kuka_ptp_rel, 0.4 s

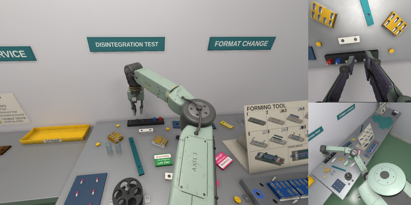R joints 16 108 -85 69 -80 96 -135, 823 207 146, 11 1 -99, -16 99 0, 25. Torso joints 605. Base. Camera 246 15 541, 86 14 -49, 16 -99 0

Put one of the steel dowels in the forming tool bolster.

PTP_REL {A1 -9.40, A2 -2.15, A3 -2.47, A4 -10.66, A5 -2.17, A6 -1.26, A7 -6.61}
